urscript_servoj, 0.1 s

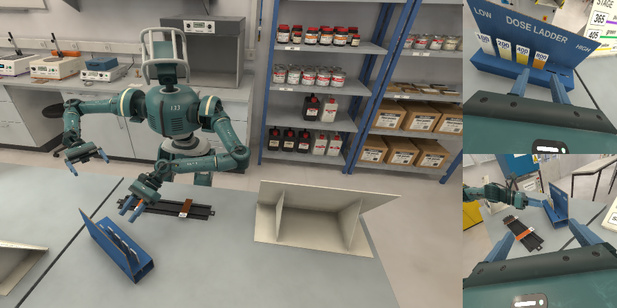R joints 43 84 -52 126 -36 19 -65, 442 -184 168, 52 82 -22, 84 -54 0, 110. L joints 77 38 -86 107 26 -52 -111, 592 57 103, 81 -35 -48, -38 -93 5, 42. Torso joints 351. Base. Camera 1051 521 751, -81 -16 -57, -21 98 2
servoj([0.7557, 1.4587, -0.9082, 2.1935, -0.6370, 0.3230, -1.1325]) # right
rq_move(0) # right
servoj([1.3481, 0.6625, -1.5051, 1.8762, 0.4509, -0.9008, -1.9383]) # left
rq_move(157) # left
set_torso([0.351])
set_base([0.000, 0.000, 0.0000])

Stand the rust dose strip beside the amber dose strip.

servoj([0.7565, 1.4590, -0.9088, 2.1937, -0.6383, 0.3229, -1.1310]) # right
servoj([1.4222, 0.6160, -1.5112, 1.8586, 0.6846, -1.0274, -1.9804]) # left
set_base([0.000, 0.000, -0.0002])
